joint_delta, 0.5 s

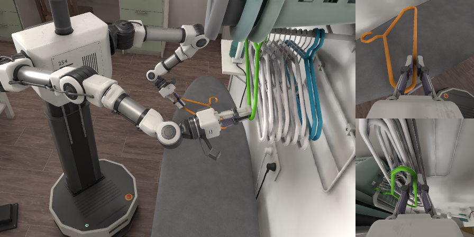R joints 113 -20 33 128 -50 -20, 816 156 1479, 48 84 25, 0 29 -96, 9. L joints 77 68 133 -50 97 142, 254 474 941, 81 23 -54, 19 -97 -12, 9. Torso joints 837. Camera 1129 -423 2043, -51 51 -69, 66 74 6

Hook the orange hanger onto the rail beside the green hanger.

R498501496497501502492 L587532516471435359491
